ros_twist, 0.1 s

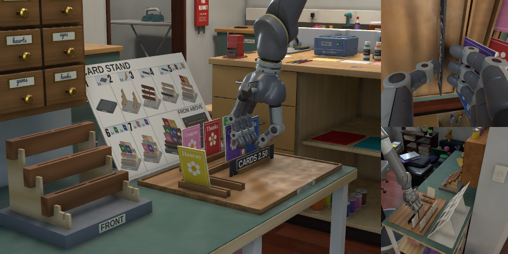R 486 -228 81, 18 -6 -98, 93 -31 19, 12, tips 0 -19 175, 30 17 178, 0 17 178, -30 16 178. Base. Camera 174 1230 448, 30 -93 -22, -95 -31 0

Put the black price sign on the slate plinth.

twist: {linear: {x: 0.001, y: -0.002, z: -0.074}, angular: {x: 0.00, y: 0.00, z: 0.00}}
gripper: {position: 0.013}
thumb: {thumb_x: 0.000, thumb_y: 0.000, thumb_z: 0.000}
index: {index_x: 0.000, index_y: 0.000, index_z: 0.000}
middle: {middle_x: 0.000, middle_y: 0.000, middle_z: 0.000}
ring: {ring_x: 0.000, ring_y: 0.000, ring_z: 0.000}
cmd_vel: {linear: {x: 0.000, y: 0.000}, angular: {z: 0.00}}
